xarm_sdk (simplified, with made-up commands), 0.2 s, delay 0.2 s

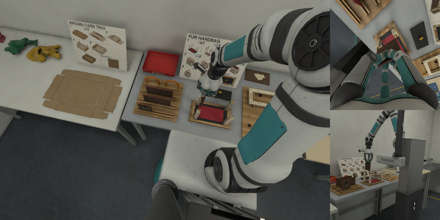R 428 94 257, 0 2 -100, 2 -100 -2, 7, tips 0 -7 146, 11 -4 148, 8 12 146, -7 11 146, -11 -5 147. Base. Camera -2 201 938, 38 9 -92, 24 -97 0
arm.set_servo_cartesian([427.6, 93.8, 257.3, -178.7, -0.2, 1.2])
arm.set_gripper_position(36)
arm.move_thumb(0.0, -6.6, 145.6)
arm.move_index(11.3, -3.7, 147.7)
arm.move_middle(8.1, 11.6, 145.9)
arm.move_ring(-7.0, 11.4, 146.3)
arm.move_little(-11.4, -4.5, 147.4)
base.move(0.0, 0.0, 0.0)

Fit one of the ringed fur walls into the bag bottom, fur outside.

arm.set_servo_cartesian([429.5, 94.4, 243.9, -178.9, 0.4, 1.2])
arm.set_gripper_position(0)
arm.move_thumb(0.0, 6.2, 137.8)
arm.move_index(-10.2, 3.5, 132.9)
arm.move_middle(-0.2, -5.1, 134.9)
arm.move_ring(2.1, -5.5, 135.2)
arm.move_little(10.4, 1.8, 133.4)
